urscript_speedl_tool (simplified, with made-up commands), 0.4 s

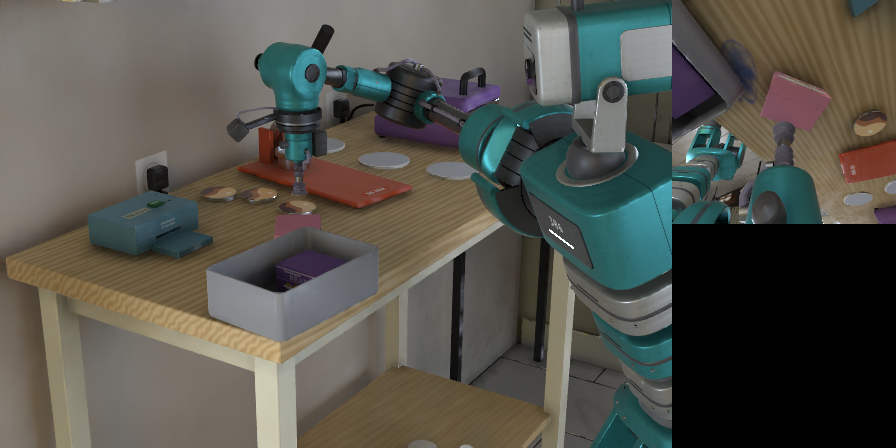R -58 506 1497, 0 100 0, -58 0 82, 40. Camera 1574, 0 35 94, 100 1 0

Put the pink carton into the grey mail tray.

speedl(in_tool([-0.013, 0.030, 0.022, 0.00, 0.00, 0.00]), a=5)
rq_move(0)
